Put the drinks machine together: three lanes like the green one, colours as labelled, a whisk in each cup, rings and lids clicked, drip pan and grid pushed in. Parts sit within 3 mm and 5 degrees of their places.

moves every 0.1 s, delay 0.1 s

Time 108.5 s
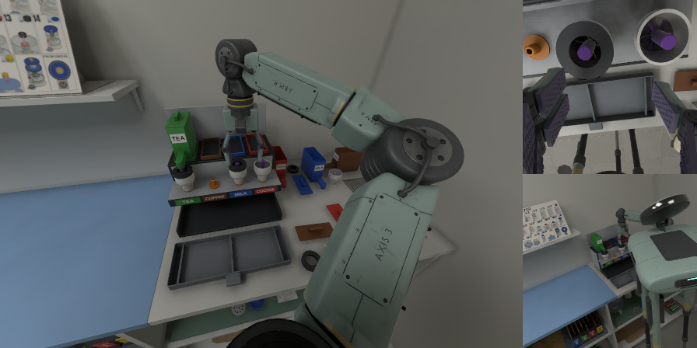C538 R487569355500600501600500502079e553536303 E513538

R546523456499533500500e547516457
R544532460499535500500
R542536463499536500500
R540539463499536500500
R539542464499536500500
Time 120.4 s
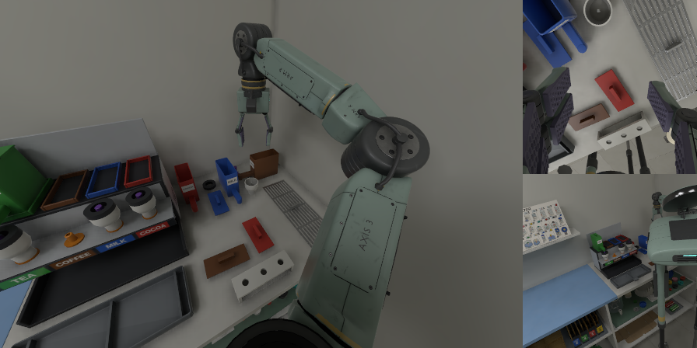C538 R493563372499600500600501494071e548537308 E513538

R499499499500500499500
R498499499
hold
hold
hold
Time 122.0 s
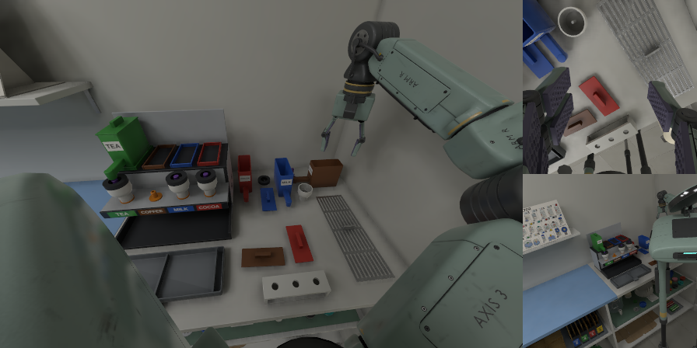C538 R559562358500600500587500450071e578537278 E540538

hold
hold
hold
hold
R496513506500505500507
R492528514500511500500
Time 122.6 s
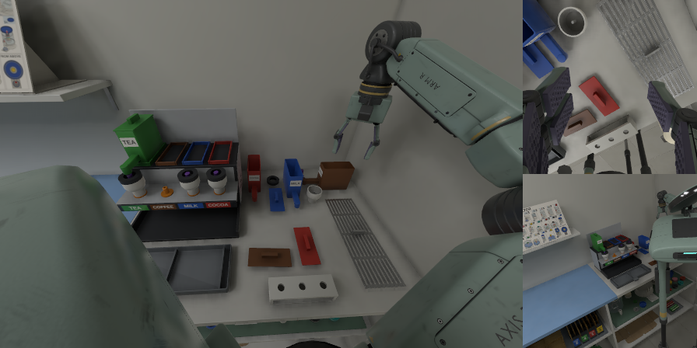C538 R563564357500600500583500445072e580538275 E542538

R488542521500519500500
R485550524500527500500
R485555525500532500500
R486555525501532500500
R487556524501531500500
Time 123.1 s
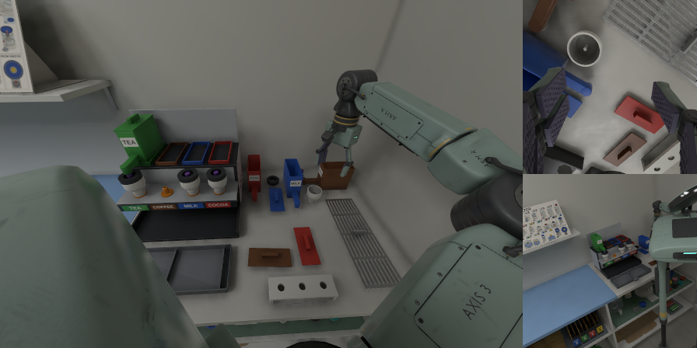C538 R556590369500600499549499413079e580546284 E542538

R489554521501526500500
R493543514501517500500
R496530507501509500500
R498516502
hold
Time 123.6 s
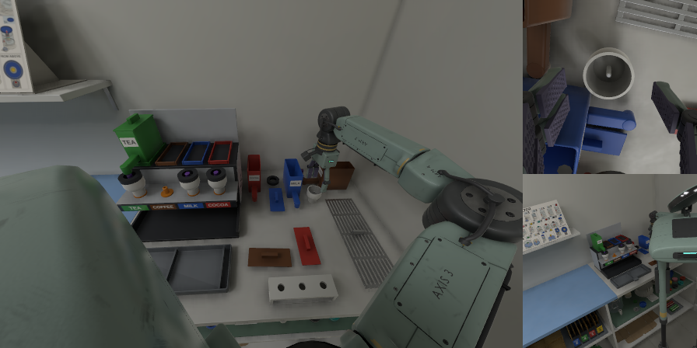C538 R553610375500600500523500403079e579554289 E542538

R501500500
hold
R500501500
R499508500
R499516500
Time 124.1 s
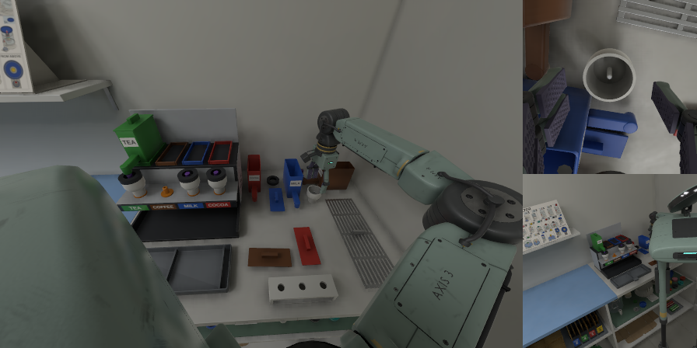C538 R553611375500600500523500403078e580555289 E542538

R499520500
R500520500
R500518500
R500515500
R500509500
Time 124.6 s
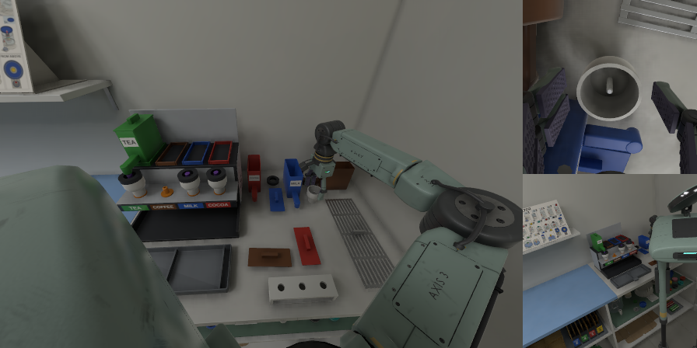C538 R552621375500600500523500403079e581560289 E542538

hold
hold
R500500500500500500473
hold
hold
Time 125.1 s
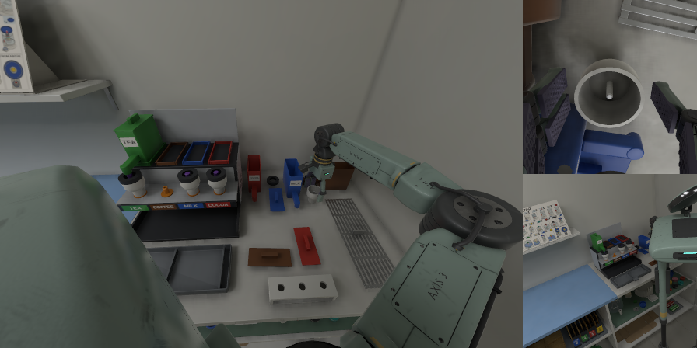C538 R552622375500600500523500403075e581560289 E542538

hold
hold
hold
hold
R500500500500500500492
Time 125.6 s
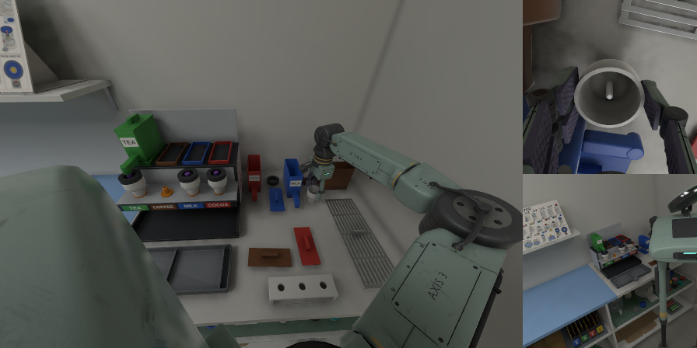C538 R552622375500600500523500403056e581560289 E542538

hold
hold
hold
hold
R499484497
R498469492
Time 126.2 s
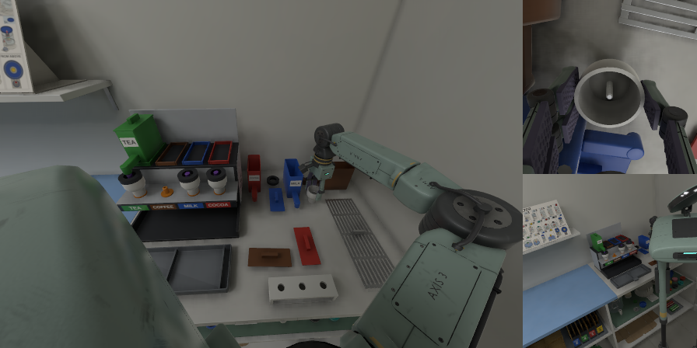C538 R552622375500600500523500403056e581560289 E542538

R494461477500497500500
R488463461499494501500
R480466451499490501500
R472470450499488500500
R460472456499486500500e501479480
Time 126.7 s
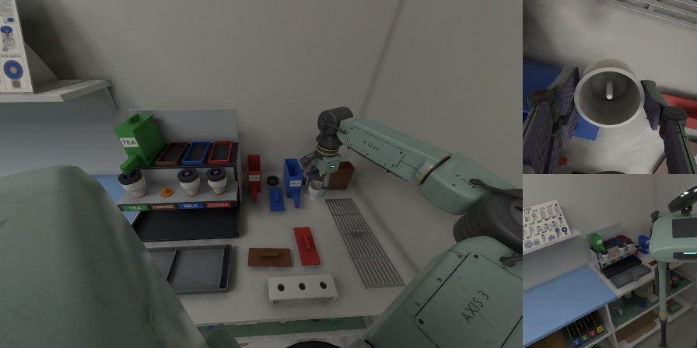C538 R546603359500600501533501406056e585548276 E542538

R451473464499485500500
R445474473499484500500e492496512
R442474479499483501500e489502523
R440475482499482501500e483496527
R439475484499482500500
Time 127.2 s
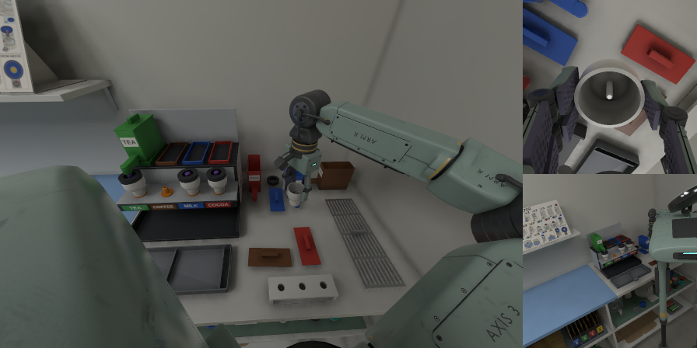C538 R522590344500600501556501417056e582544278 E542538

R438474485500481500500
R440475487500482501500
R440475488500482501500e464490533
R440475488500481500500e460499538
R440476488500481500500
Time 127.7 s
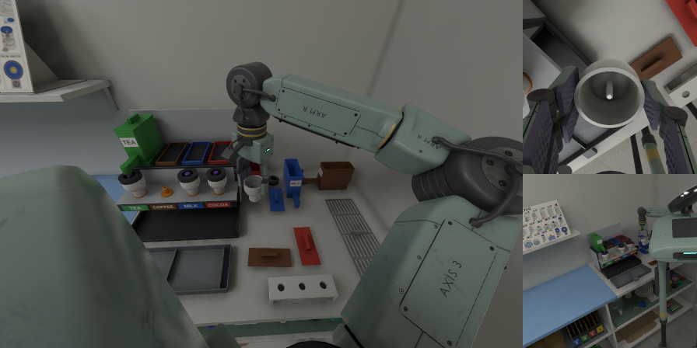C538 R487575336500600501582500443056e562537298 E542538

R439476490500482501500
R438477494500482501500
R436479498500482501500
R438486506500483500500
R438491514501484501500
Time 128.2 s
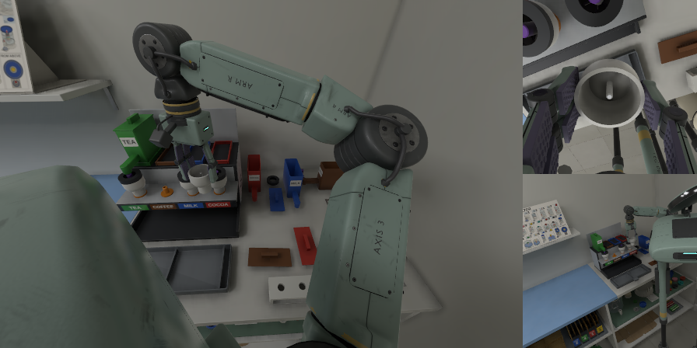C538 R454563332500600500596500473056e533531311 E542538

R440499526501485501500
R444508534501486501500
R454520534501488501500
R462530531501489501500
R477532520501493501500
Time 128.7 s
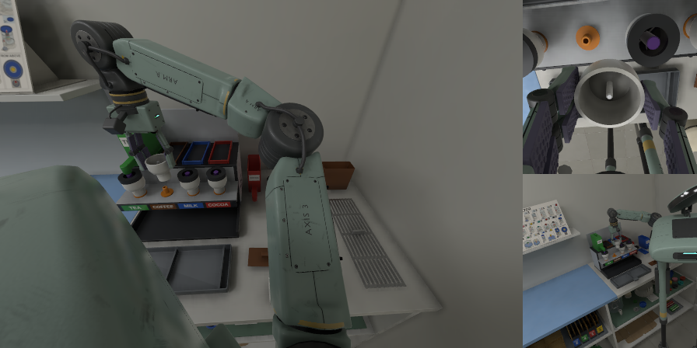C538 R426566346500600500600500499056e504538318 E542538

R490530510501496501500
R499518504
R502507502501499500500
R501501501
hold
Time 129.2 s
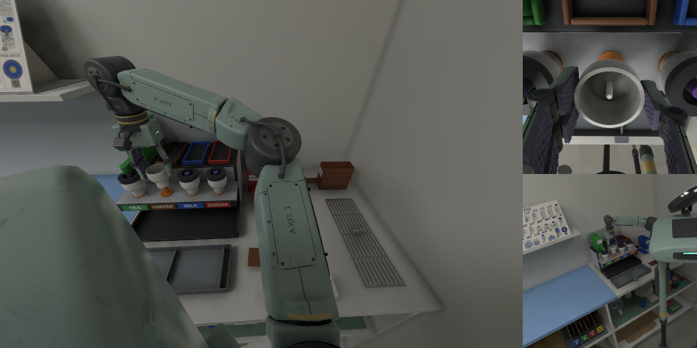C538 R421576350499600501600501505056e503542320 E542538

R500501500
R500504500
R500508500
R501512500
R501514500
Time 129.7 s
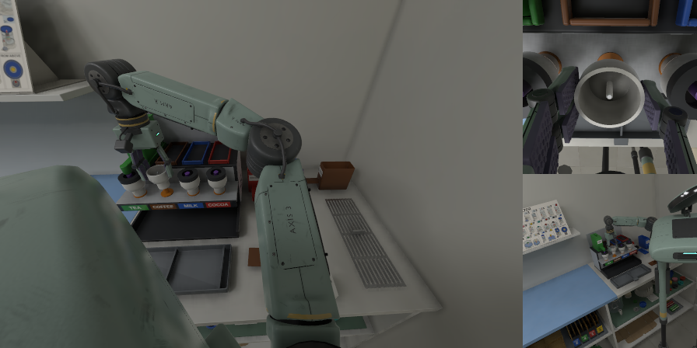C538 R421578350499600501600501505056e503542320 E542538

R500514500
R499512500
R500507500
hold
R500501499
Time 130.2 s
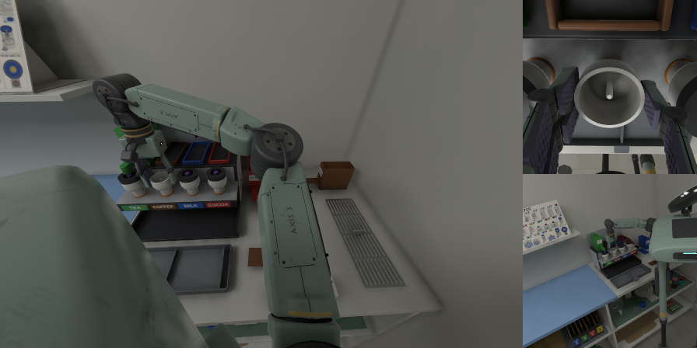C538 R422584350499600501600501505056e505545321 E542538

hold
R500501500500500500514
R500501500
hold
hold
hold
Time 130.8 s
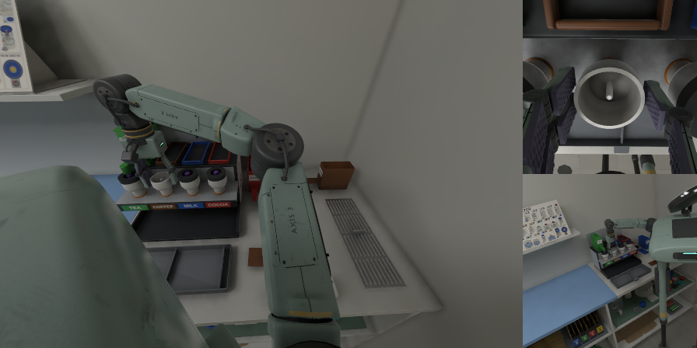C538 R422584350499600501600500504070e505545321 E542538

hold
R500497500
R500485500
R501472501500500500506
R510464504
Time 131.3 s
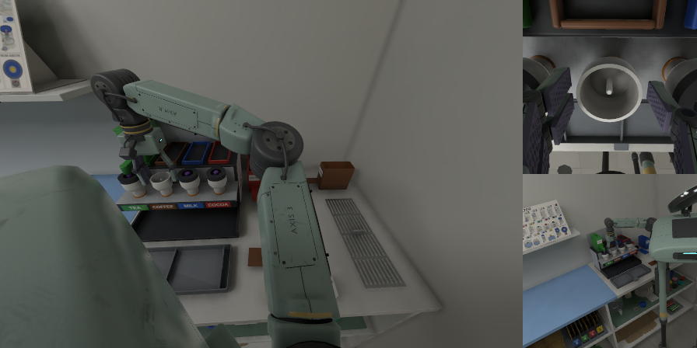C538 R422578350499600501600501505071e504543320 E542538

R521464509
R537469516
R549477521
R556484524
R558488524
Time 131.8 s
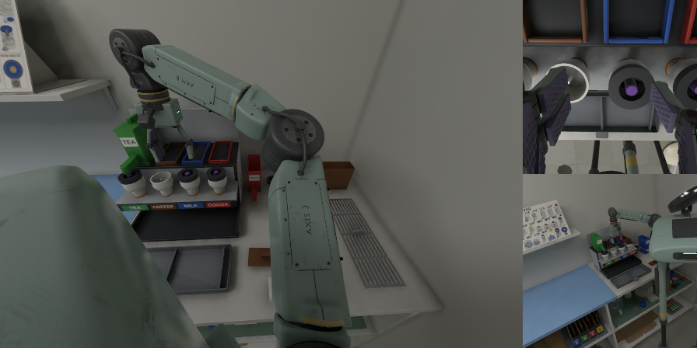C538 R442564359499600501600501505076e515537318 E542538

R559492523
R559496523
R559502523502500499500
R557507523503500499500
R558511525505500500500
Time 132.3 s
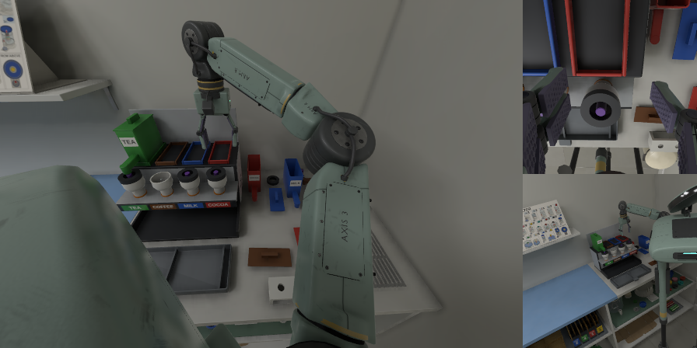C538 R473563371499600503600500505076e535539314 E542538

R556514525506500500500
R555518525507500500500
R554521524507500500500
R554523523507500500500
R554524522507500499500
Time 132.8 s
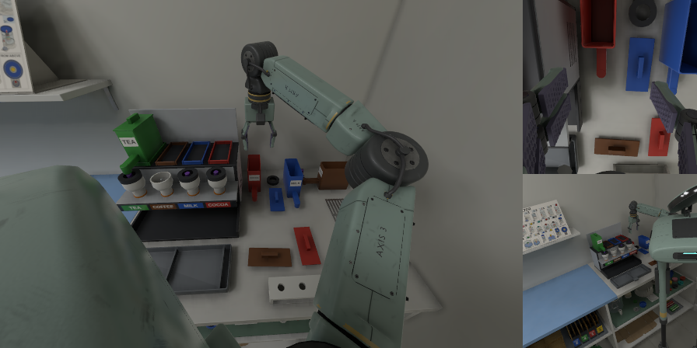C538 R499571382499599514600501505076e551544310 E542538

R553525520507500500500
R552527518506500500500
R549531516504500500500
R544535515
R529533510501500500500
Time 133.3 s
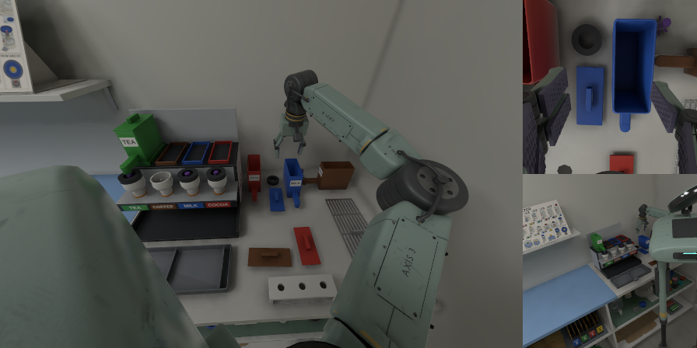C538 R529588393498597523600500505076e569556302 E542538

R513527504
R503515501
hold
R500500500
hold
R500501500
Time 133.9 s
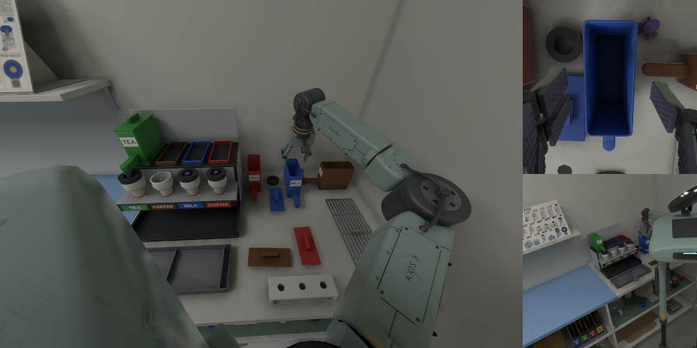C538 R532596394498597524600500505076e571560301 E542538

R500509500
R500519499500501500500
R500524499
R500523500
R499520500
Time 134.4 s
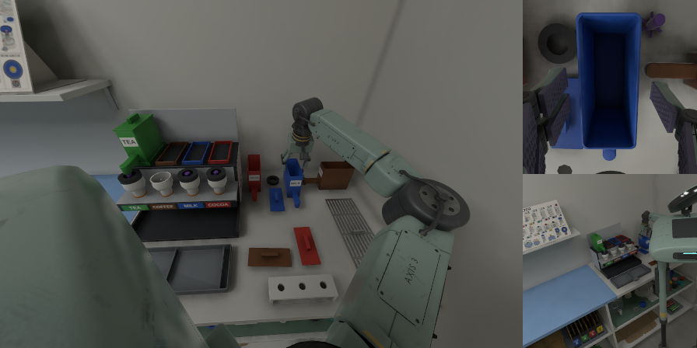C538 R532605394499597524600500504076e573564300 E542538

R500518500
R500511500
hold
hold
R500500500500500500472
hold
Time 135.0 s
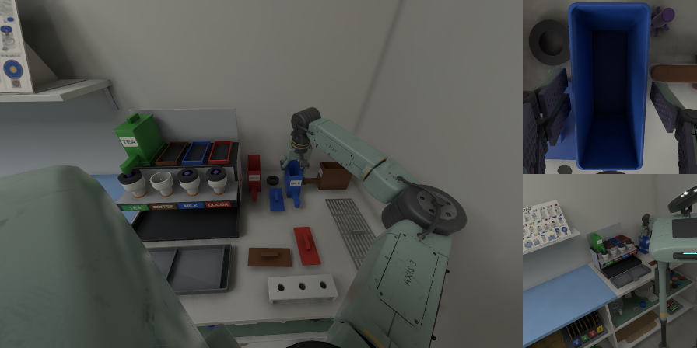C538 R532609394499597524600500504076e574567300 E542538

hold
hold
hold
hold
hold
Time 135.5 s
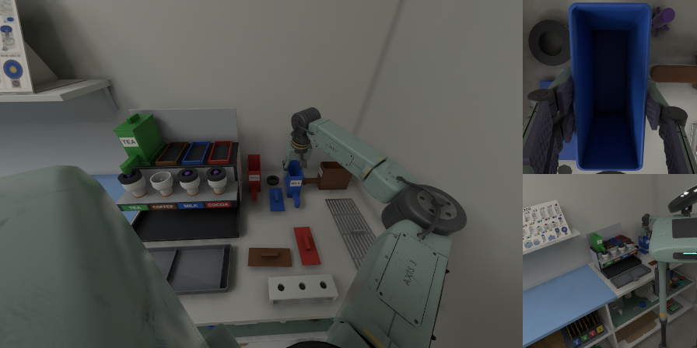C538 R532610394499597524600500504056e574567300 E542538

hold
R500500500500500500490
hold
hold
hold
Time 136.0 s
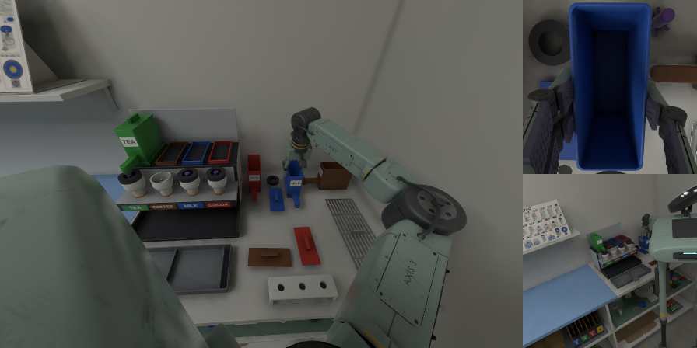C538 R532610394499597524600500504055e574567300 E542538

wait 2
R498485499
R494468497
R484454493
R474449489
R467447486
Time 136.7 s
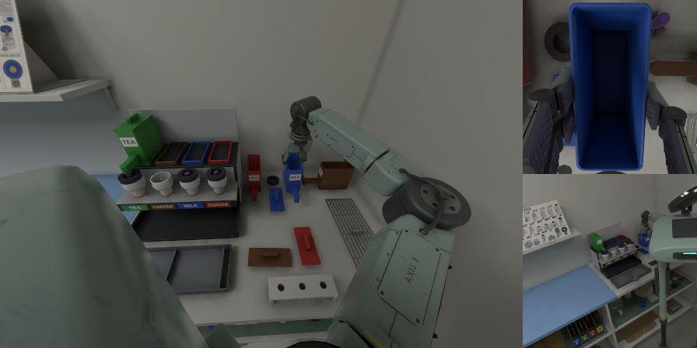C538 R528596392499597524600500504055e570558301 E542538

R464448485
R463450485
R462450486
R462451486
R461452487
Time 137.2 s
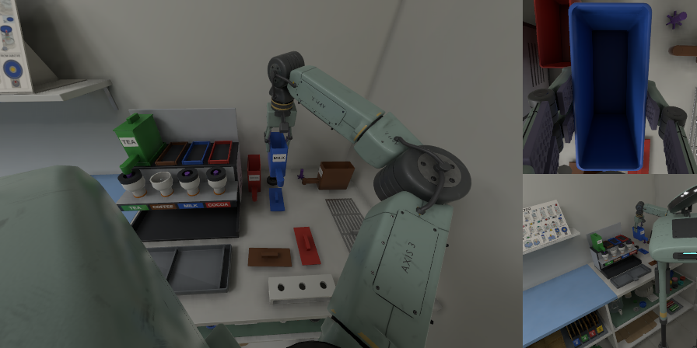C538 R509569384499597524600500504055e559542304 E542538

R459453488
R456454489
R453461491501500500500
R447467493
R443479497
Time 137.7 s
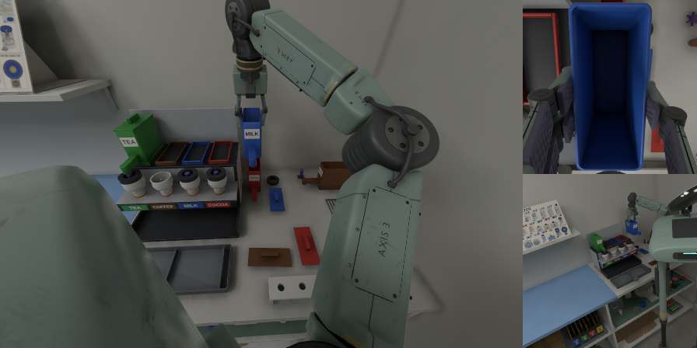C538 R488547379499597524600500504055e543531307 E542538

R439489500
R437498503
R438504505
R442509507
R449514508
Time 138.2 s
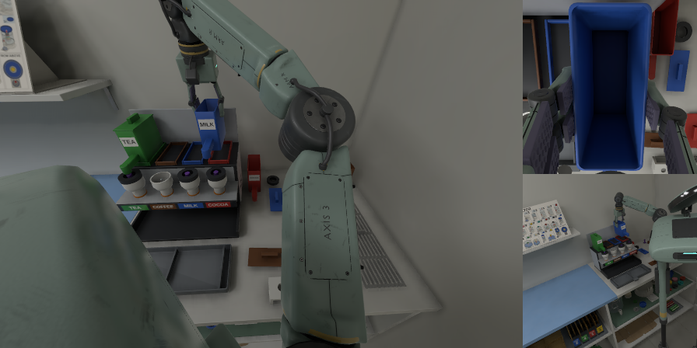C538 R453543380499597524600500504055e509529312 E542538

R467517506
R485518503
R496512501
R500505501
hold
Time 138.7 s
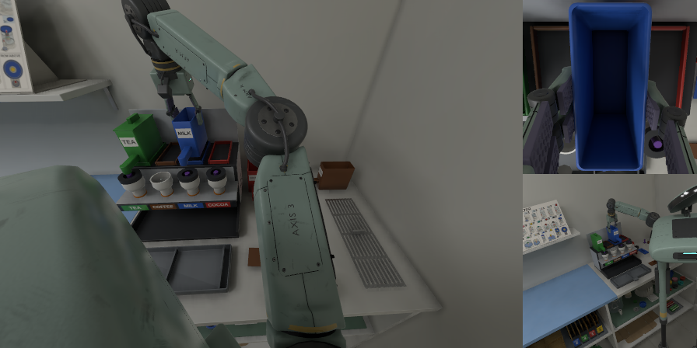C538 R441550382499597525600500504055e503532314 E542538

hold
R501502499
R501506499
R501509500
R500509500
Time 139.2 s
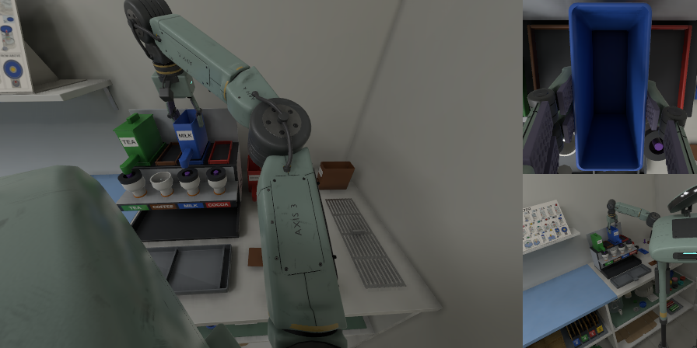C538 R441552382499597525600500504055e504532315 E542538

R499510500
R500509500
R501506500
hold
hold
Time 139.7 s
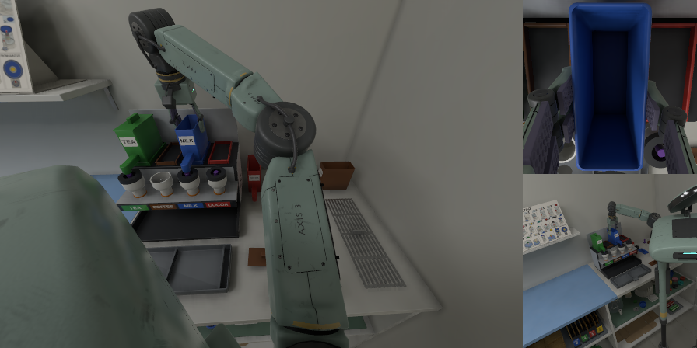C538 R441556382499597524600500504055e507534316 E542538

R500501500500500500512
hold
hold
hold
R499497500
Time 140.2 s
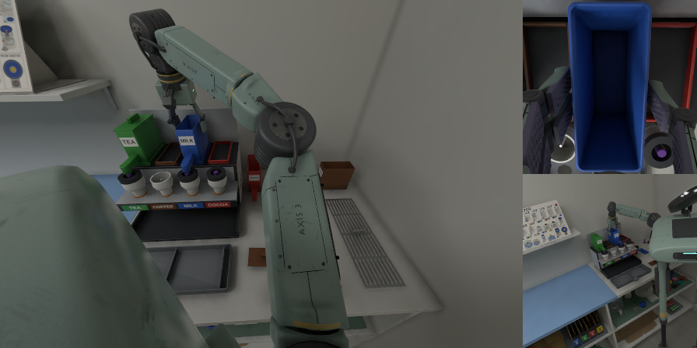C538 R441556382499597524600500504067e507534316 E542538

R500485500
R501472500
R507467500
R517471500500500500460
R535481501500500500460
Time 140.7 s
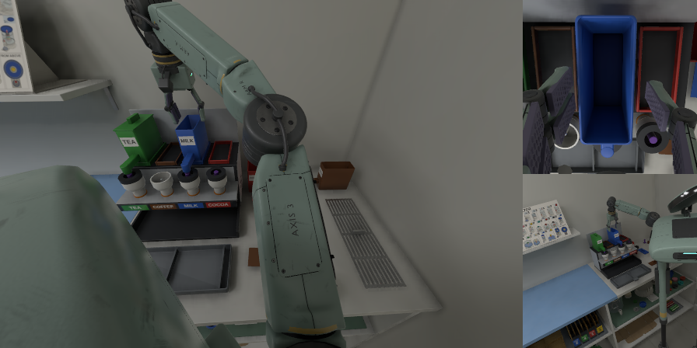C538 R445544382499597524600500504066e503529313 E542538

R552491502500500500460
R560508505e557505503
R557523508499500500500
R548538512498501500500
R543546514497501499500
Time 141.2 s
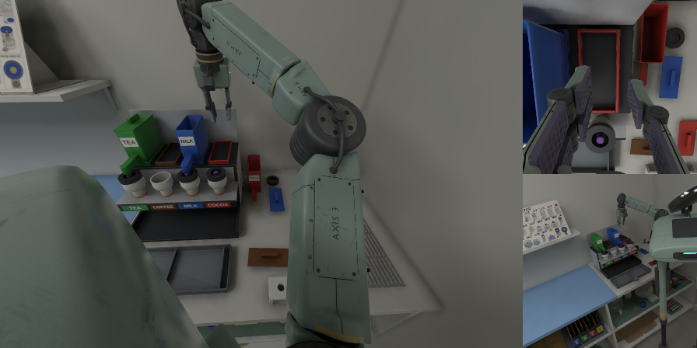C538 R472551385499597524600501504026e529533313 E542538

R538548517497501499500
R536549520497501500500
R534551524497500500500
R531550527498500500500
R527551527498501500500
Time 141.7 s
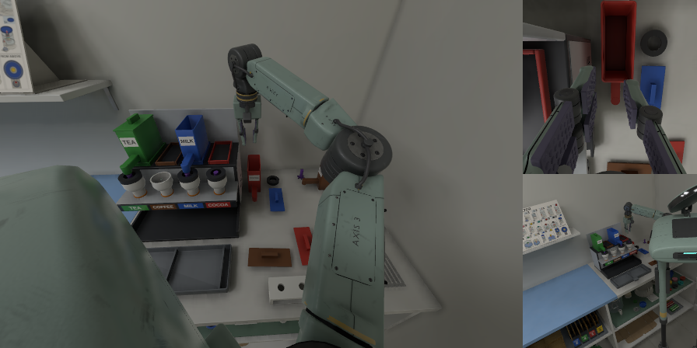C538 R489574394499598519600500503026e540544315 E542538

R523549524
R514541516
R507531508500500499500
R502516502
R500506500
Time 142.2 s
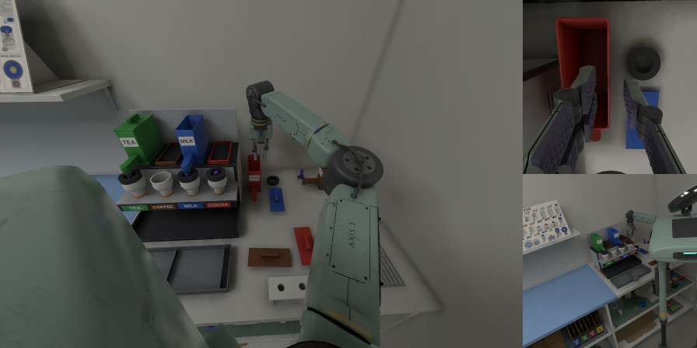C538 R498596403500599517600500502026e544556318 E542538

hold
hold
hold
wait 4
R499509500
R499519500
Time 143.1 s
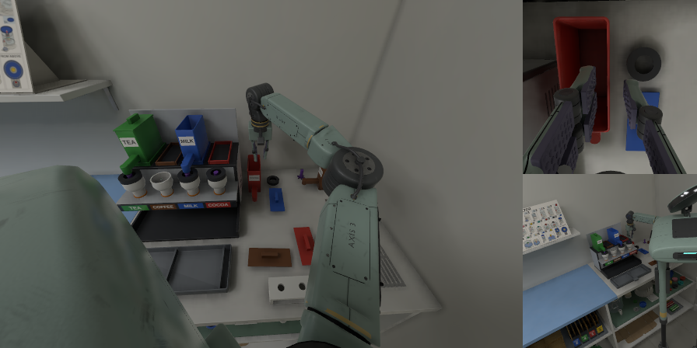C538 R497596403500598517600500502026e545557318 E542538

R499525500500499500500
R500524500
R499521500
R500518500
R500511500
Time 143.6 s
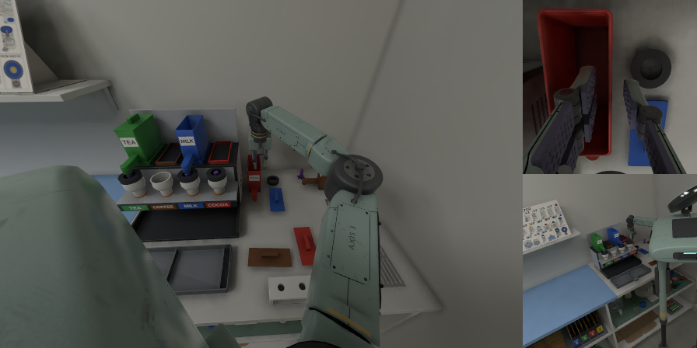C538 R497608403500598517600499503026e547563319 E542538

hold
hold
R500500500500500500474
hold
hold
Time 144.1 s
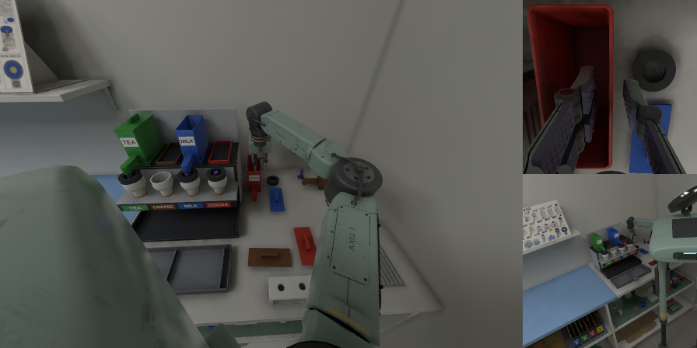C538 R497610403500598517600499503020e547563319 E542538

hold
hold
hold
hold
hold
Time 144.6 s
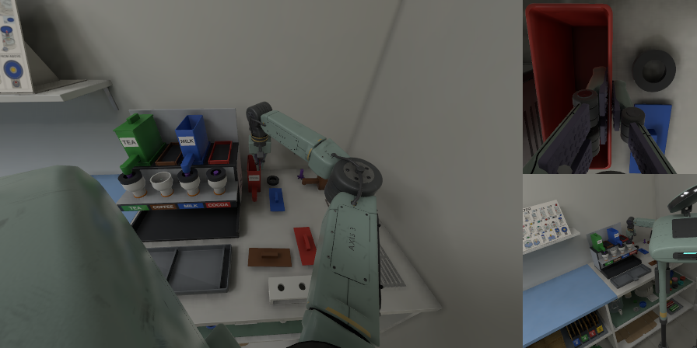C538 R497610403500598517600499503003e547563319 E542538

hold
hold
hold
hold
R501485499
